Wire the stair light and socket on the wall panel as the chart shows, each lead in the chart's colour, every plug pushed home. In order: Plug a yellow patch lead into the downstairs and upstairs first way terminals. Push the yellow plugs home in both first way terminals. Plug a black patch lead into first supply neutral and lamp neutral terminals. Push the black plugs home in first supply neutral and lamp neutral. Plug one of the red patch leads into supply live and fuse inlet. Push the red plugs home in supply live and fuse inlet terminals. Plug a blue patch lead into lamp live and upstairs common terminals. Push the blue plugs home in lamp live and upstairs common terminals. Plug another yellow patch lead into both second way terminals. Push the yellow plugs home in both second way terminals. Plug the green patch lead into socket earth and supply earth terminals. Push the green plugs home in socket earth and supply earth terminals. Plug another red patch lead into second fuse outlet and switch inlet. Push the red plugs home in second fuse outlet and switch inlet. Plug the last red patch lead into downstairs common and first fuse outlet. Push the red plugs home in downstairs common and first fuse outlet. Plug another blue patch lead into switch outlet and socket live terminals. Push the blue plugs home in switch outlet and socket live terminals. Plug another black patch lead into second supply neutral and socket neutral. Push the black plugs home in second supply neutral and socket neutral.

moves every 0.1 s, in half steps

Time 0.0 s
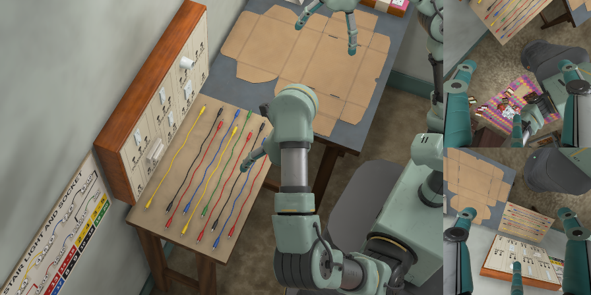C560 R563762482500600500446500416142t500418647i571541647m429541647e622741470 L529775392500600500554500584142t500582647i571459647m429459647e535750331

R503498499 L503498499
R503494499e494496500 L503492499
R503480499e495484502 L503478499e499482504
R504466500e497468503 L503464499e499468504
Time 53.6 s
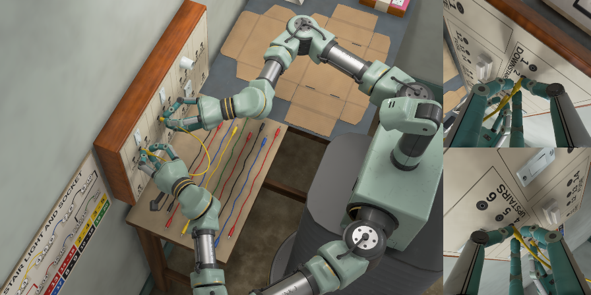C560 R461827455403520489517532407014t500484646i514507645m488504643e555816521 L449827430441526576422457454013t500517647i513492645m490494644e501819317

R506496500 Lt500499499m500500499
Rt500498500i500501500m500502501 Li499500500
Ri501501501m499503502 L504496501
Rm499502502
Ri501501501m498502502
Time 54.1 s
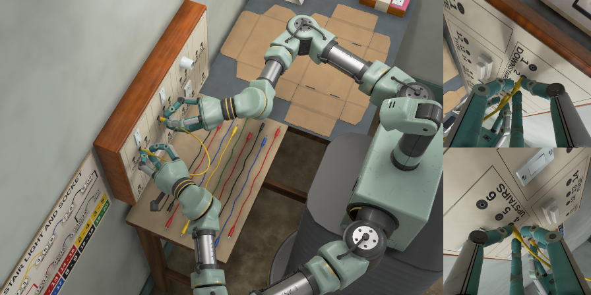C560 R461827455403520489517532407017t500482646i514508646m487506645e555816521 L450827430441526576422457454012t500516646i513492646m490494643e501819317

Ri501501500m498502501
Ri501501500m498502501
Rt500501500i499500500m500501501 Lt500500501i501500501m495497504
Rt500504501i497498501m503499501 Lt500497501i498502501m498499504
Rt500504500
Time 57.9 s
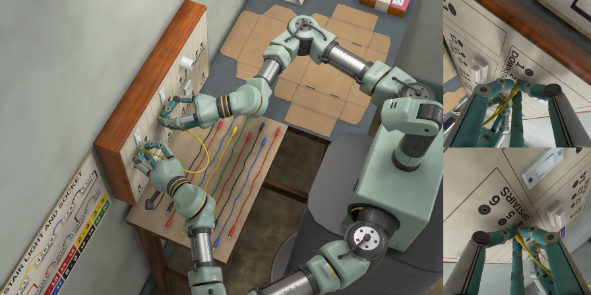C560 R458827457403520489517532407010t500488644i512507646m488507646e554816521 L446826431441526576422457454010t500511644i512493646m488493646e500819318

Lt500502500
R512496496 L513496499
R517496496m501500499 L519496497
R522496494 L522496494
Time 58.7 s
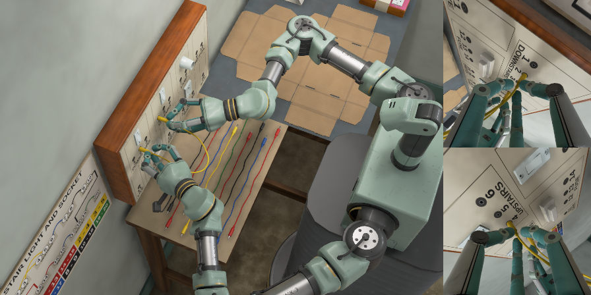C560 R463827454403520489517532407012t500487644i512508646m489507645e555817522 L451826429441526576422457454012t500513644i513492646m488492645e501819316

Rt500498501i502501500m498501501 Lt500502501i502499500m498499500
Rt500497501m497501501 Lt500504502m497499501
R504496501t500496502i502501501 Lt500504502
Rm497501501 Lt500503501
Rt500498501i501500500 Li501500501
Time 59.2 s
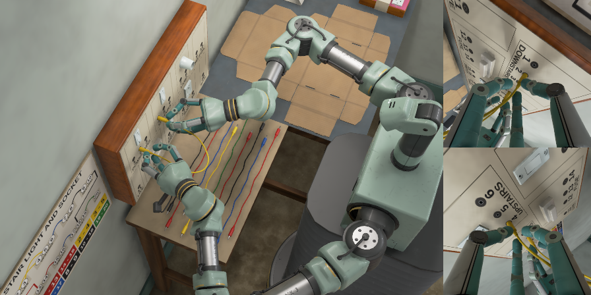C560 R463827454403520489517532407018t500483646i515509647m485509646e555817522 L452827429441526576422457454018t500517646i515491646m485491646e502819316

hold
Rt500495500i504502500m496502500 Lt500505500i504498500m495498500
Rt500492500i508504500m493504500 Lt500509501i507496500m492496501
R506496502 L504496500m493496500
R509494504 L505494493
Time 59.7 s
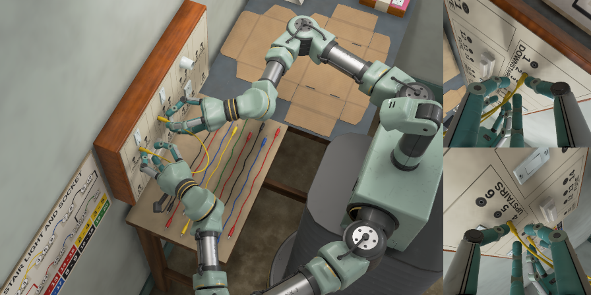C560 R463827454403520489517532407032t500476646i521512646m480512646e555817522 L452827429441526576422457454032t500525647i520488647m479488647e502819316

R514492508t500498500 L505492487
R519488512 L508486480
R526482515 L510480474
R535470514 L518470471
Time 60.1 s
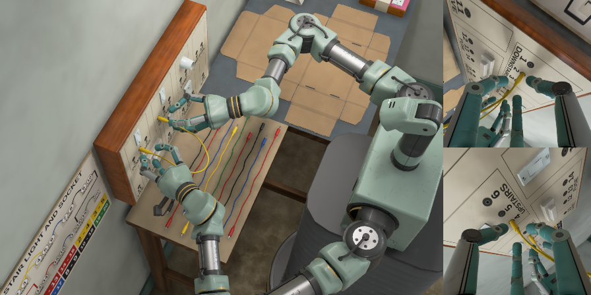C560 R465825456403520489517532407036t500474646i523513646m478513646e557816524 L452825425441526576422457454036t500526647i522487647m478487646e503818313

R544464509501502498500 L526462467498498499500
R549466513502506494500 L534458457494492498500
R553480519503512486500e513454510 L540462447490486494500
R551506533506518479500e512456507 L541478434482480491500
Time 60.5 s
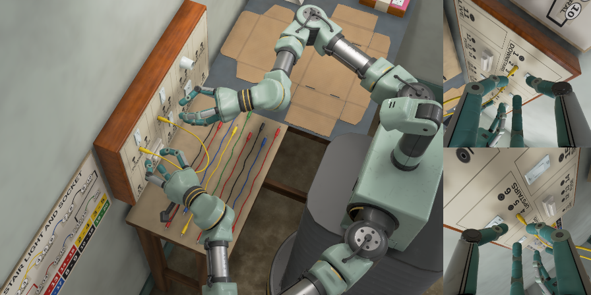C560 R473820458403523493515533407036t500474646i523513646m478513646e560810526 L457818418438529573423457452036t500526647i522487647m478487646e508813307

R550532543508524473500e509460504 L537498427477474489500
R542554551510528469500e501474496 L530520428473470487500
R536562551511530468500 L525540437472468485500
R530570548511532468500 L519560452472468483500
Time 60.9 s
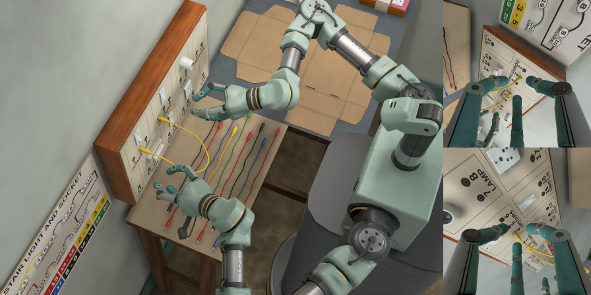C560 R481829467409540510506536407036t500474646i523513646m478513646e561804527 L463821404430544556429455446036t500526647i522487647m478487646e511809303

R527572547511532468500 L515574467472468483500
R526576544511530468500 L512582481472468483500
R524576544511530466500 L509584488472468485500
R524578544511530466500 L507590494471468486500
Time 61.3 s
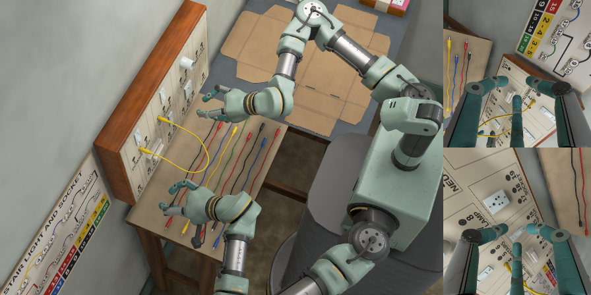C560 R486843476423556529496542409036t500474646i523513646m478513646e558802523 L464837398427560533435453440036t500526647i522487647m477487646e506808309

R524578544511530468500 L505594498470466488500
R522578543511530468500 L504598500472466489500
R522578543511530468500 L503598503472464489500e450504601
R519578544511532468500 L502598505472466489500e455504603
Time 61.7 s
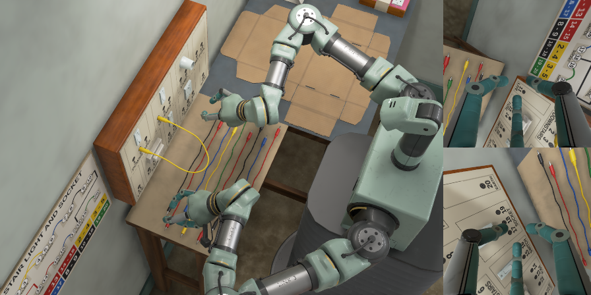C560 R490858484443567546489550414036t500474646i523513646m478513646e554802519 L465855397428569506444447436036t500526647i522487647m478487646e497808325

R520580542511530468500 L500594506473466487500
R519580544511530468500 L500594506473466487500
R519578544511530468500 L497594507474466485500
R517578545511530468500 L493594508474466485500
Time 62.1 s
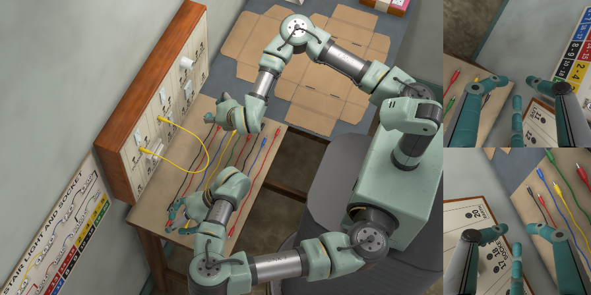C560 R493874493467573560484558420036t500474646i523513646m478513646e549806513 L464873397435573479454440435036t500526647i522487647m478487646e491810344

R516578547511530468500 L488594508474466485500
R515580549511530468500 L481590510473468487500
R513578550511530468500 L471586512473468487500
R509576555510528469500 L452574518475470486500
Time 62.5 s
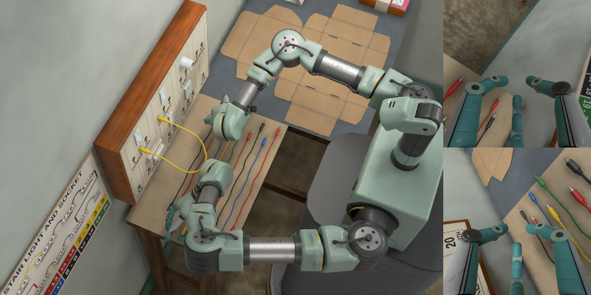C560 R496889502495573569483567428036t500474646i523513646m478513646e544815506 L460891398449572454462432437036t500526647i522487647m478487646e488817362

R505572558508524473500 L438560521477472487500
R503562557508520480500 L434542519482478491500
R500548549506514485500 L442526516488486493500
R501528535 L460512510494492498500
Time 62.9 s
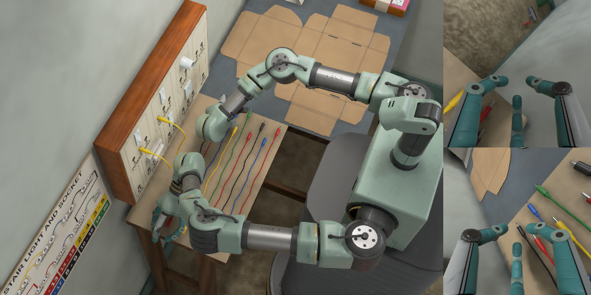C560 R497901512516568571484573434036t500474646i523513646m478513646e542827501 L449900401463569438466427440036t500526647i522487647m478487646e490828377

R501514520 L478502506
R502502507500500500500
L500496500
R503496499
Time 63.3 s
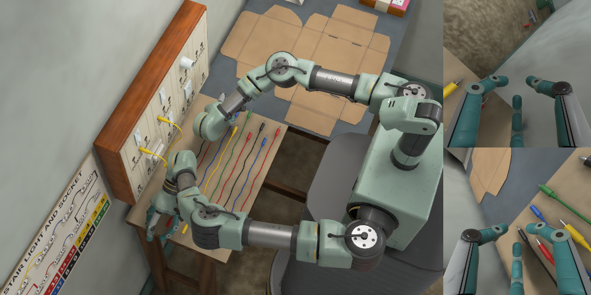C560 R497903515518568572484574434036t500474646i523513646m478513646e542830501 L446901402464568437467427440036t500526647i522487647m478487646e491830380

hold
hold
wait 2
L503494499
R503496499 L501494496
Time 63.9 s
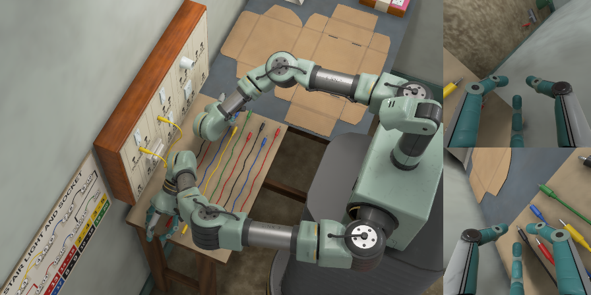C560 R496903515518568572484574434036t500474646i523513646m478513646e542830501 L446901402463568437467427440036t500526647i522487647m478487646e491830380

hold
hold
hold
R502500501495500502500t500504500i497498500m503498500
R499504504490500503500t500505500i496498500m504498500
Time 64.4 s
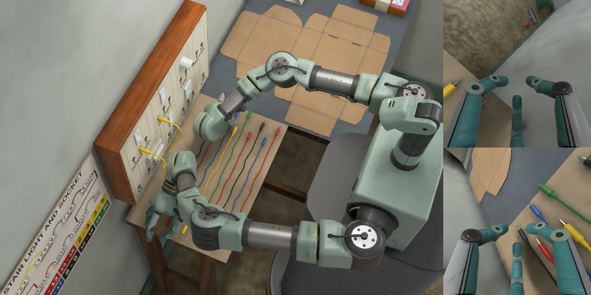C560 R496903515517568571484573434035t500475646i522513646m478513646e543830501 L446901402463568437467427440036t500526647i522487647m478487646e491830379

R496512509483500504500i496498500m504498500
R494518515481500505500t500505500i496498500m504498500
R494520515478500506500t500502499i498498499m502498499
R493518512478500506500t500509496i488493494m512493494
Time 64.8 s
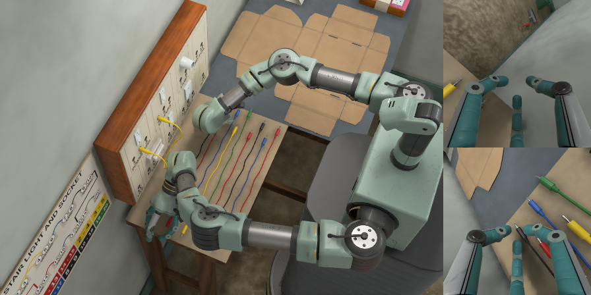C560 R495907517516576563482565426024t500481646i518510646m483510646e545832505 L446901402463568437467427440036t500526647i522487647m478487646e491830379

R494512509485500505500t500502499i497498499m503498499
R493504508t500507497i491495496m509495496
R489500506502500501500t500497502i504503503m495503503
R485498505507500498500t500501500i498499500m502499500
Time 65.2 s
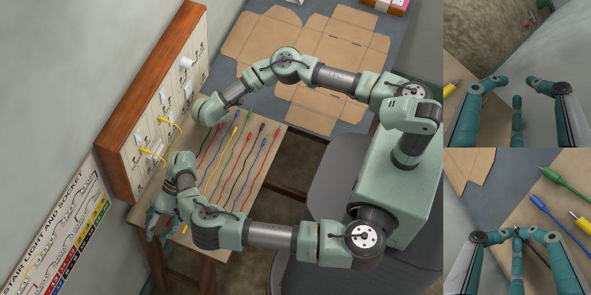C560 R493909519514580558480560422009t500486644i511506643m490506643e546833506 L446901402463568437467427440036t500526647i522487647m478487646e491830379

R483498504510500497500t500495503i505503503m494504503
R485498505512500496500i504502502m496502502
R488500502517500496500
R494504500521500495500i503502501m498501501
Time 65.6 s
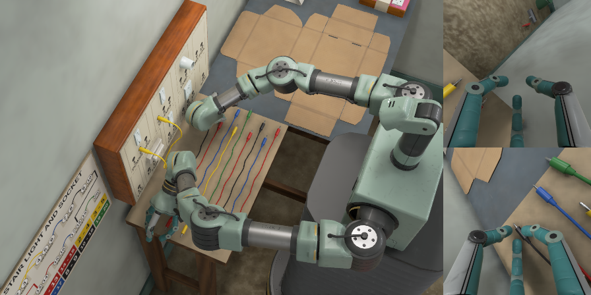C560 R489909520516575564482566427020t500482647i515509646m485509646e543836499 L446901402463568437467427440036t500526647i522487647m478487646e491830379

R499506497520500497500i501501501
R503506497516500498500
R504504500509500499500
R504504500i500503501
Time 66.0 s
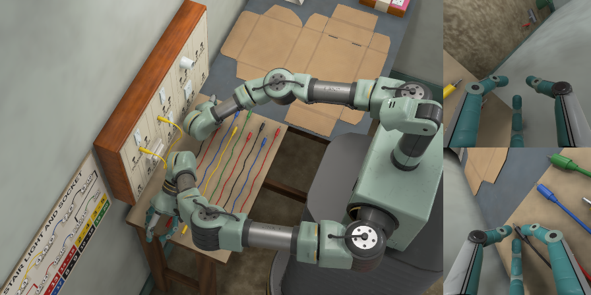C560 R489910519518568571483573434019t500481647i516507646m485507646e541840492 L446901401463568437467427440036t500526647i522487647m478487646e491830379

Rm498503501
Ri500504501m498504502
R506502502500500500500i500505501
Ri500506501m497505502
hold
Rt500505500i492498501m508496500
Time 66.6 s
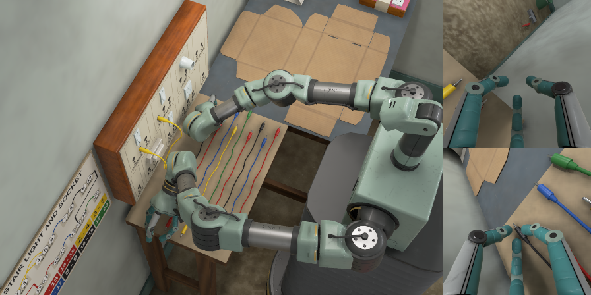C560 R489909519518567572483574435020t500481647i517507646m486508646e541840492 L446901402463568437467427440036t500526647i522487647m478487646e491830379

Ri485494493m514493493
Ri487495493
Ri492500496m509498495
Ri493502498m508501497
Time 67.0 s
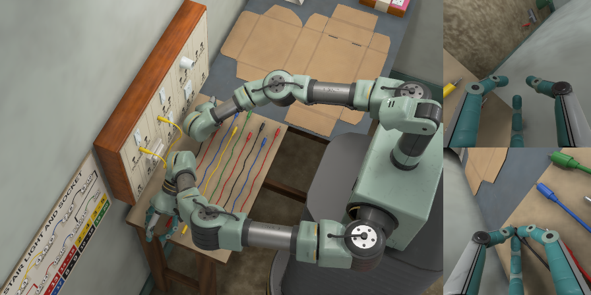C560 R489911520518568572483574435008t500486647i512503644m490503644e541840492 L446901402463568437467427440036t500526647i522487647m478487646e491830379

Ri493503498m507501497
Ri493502498
hold
hold
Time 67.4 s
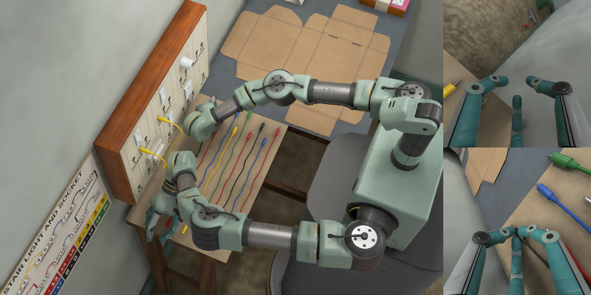C560 R489910520518568572483574435009t500486647i512504645m490504644e541840492 L446901402463568437467427440036t500526647i522487647m478487646e491830379

Ri494501498
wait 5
R507498498
hold
hold
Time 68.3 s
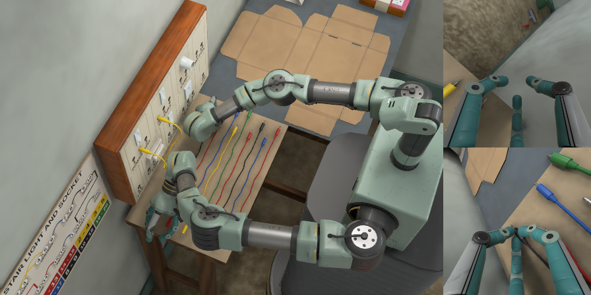C560 R489910519518568572483574435009t500486647i512504645m490504644e541840492 L446901402463568437467427440036t500526647i522487647m478487646e491830379

hold
R504490500
R503482497
R499474497501496503500
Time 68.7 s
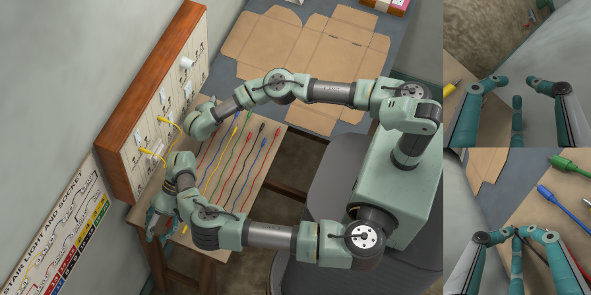C560 R489909519518568572483574434009t500486647i512505645m491504644e541839493 L446901402463568437467427440036t500526647i522487647m478487646e491830379

R499470497500490506500
R496472500498484510500 L506496502
R492476503497476514500 L508496507
R490484505497470518500 L512498520
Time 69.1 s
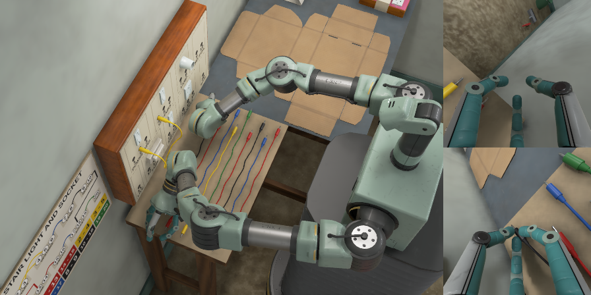C560 R487905519505569572486572432009t500486647i512505645m491504644e543834500 L446901403463568437467427440036t500526647i522487647m478487646e491830380

R488488504496466520500 L516498530
R488490502496466522500 L523500541
R487488499496464522500 L528500550
R489486496496464522500 L528502554498500499500
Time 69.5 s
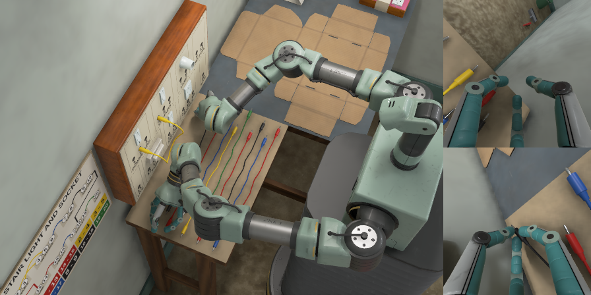C560 R483903520480570569492569428009t500486647i512505645m491504644e548831511 L450901410463568437467427440036t500526647i522487647m478487646e492830386

R490484492496464522500 L529502557
R491482490496464522500 L529502557
R492480488496464522500 L530500555
R493480484496466522500 L528502554
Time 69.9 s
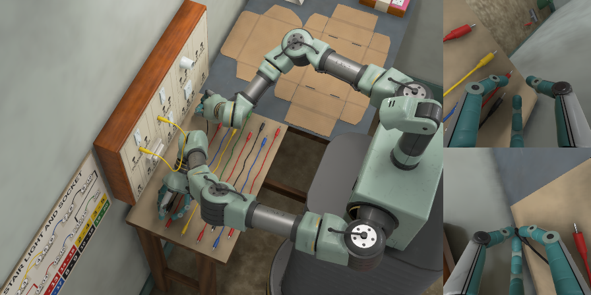C560 R480901518456567560500566425009t500486647i512505645m491504644e555829521 L455902421464568436466427441036t500526647i522487647m478487646e496832396

R494480483496468520500 L527502551
R495484485498474516500 L524502544
R498488488498482510500 L519500533
R500492494500490506500 L512498518
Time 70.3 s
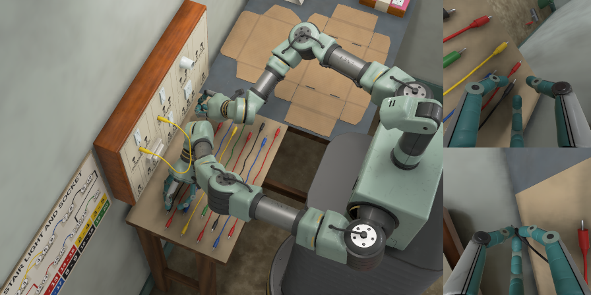C560 R479898515442563551505565424009t500486647i512505645m491504644e560829526 L458903429464568436466426441036t500526647i522487647m478487646e500834404

L508496507
R501496496499498502500
hold
R501496498
hold
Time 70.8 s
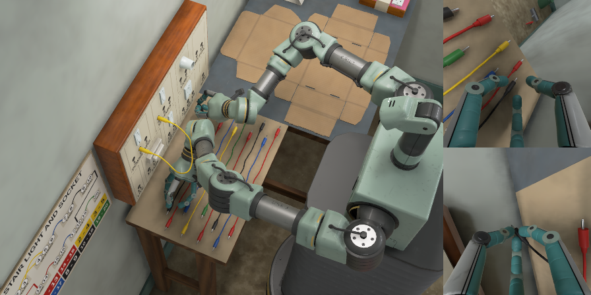C560 R479898515440563550505565424009t500486647i512505645m491504644e561829527 L459903430464568436466427441036t500526647i522487647m478487646e501834406

hold
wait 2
R500496496 L502498494
hold
hold
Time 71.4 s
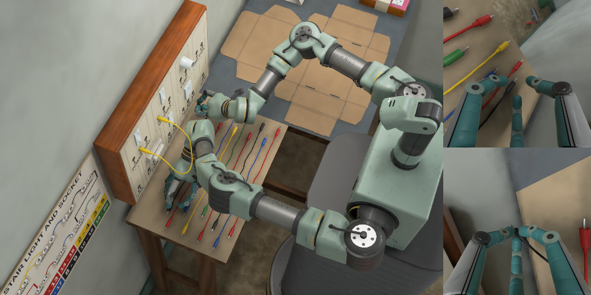C560 R478898515440563550505565424009t500486647i512505645m491504644e561829527 L459903429464568436466427441036t500526647i522487647m478487646e501834405

hold
L498500493505500498500t500495500i496502500m503502501
L494504489509500495500t500494500i495503500
L488510482516500491500t500494500m504503500
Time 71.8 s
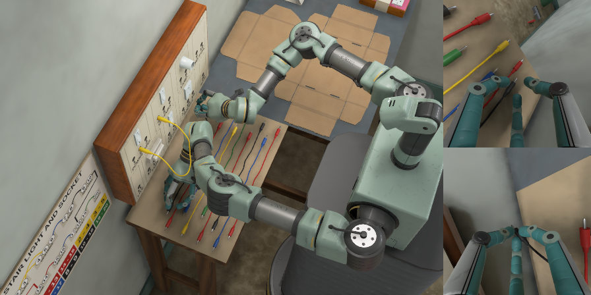C560 R478898515440563550505565424009t500486647i512505645m491504644e561829527 L458904429465571438465429439028t500521647i519489647m480488647e500834404

L484514476520502488500t500498499i499501499m502501499
L482516476522502487500t500494498i494504497m508504497
L483514478520502488500t500499500i498501500m503502500
L486510486t500497499i496502499m504502499
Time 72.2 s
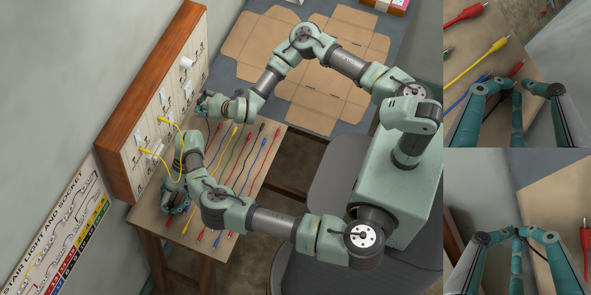C560 R478898515440563550505565424009t500486647i512505645m491504644e561829527 L454908425470580448459440431019t500517646i515491646m485491646e496835395

L488504493503500499500t500493497i492505496m508505496
L490502505494500504500t500501501i501499501m499499501
L489500511489500506500m497498502
L497504518483500511500t500505502
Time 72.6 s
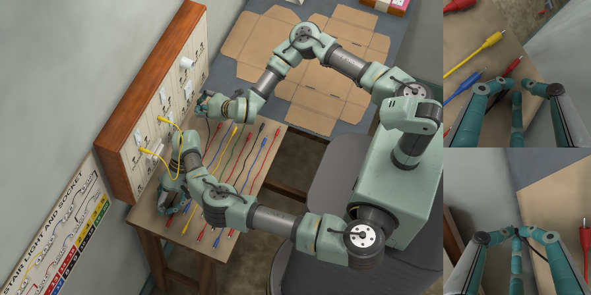C560 R479898515440563550505565424009t500486647i512505645m491504644e561829527 L452908426469577445461437433017t500517647i515495645m485491646e497836397

L504508523482500512500i503496502
L509512525482500512500i502494502
L510508519486500509500
L511504511491500505500
